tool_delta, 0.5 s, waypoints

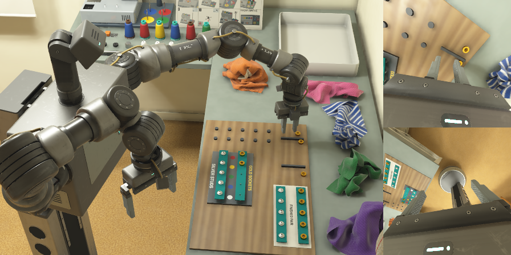R -122 996 879, 0 100 0, -77 0 -64, 110. L 320 1383 1551, -1 100 -1, 98 1 18, 31. Base. Camera 1452, -2 66 75, 100 3 0

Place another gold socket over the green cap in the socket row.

R500500500500500500500 L526550514498501533500 B500500500
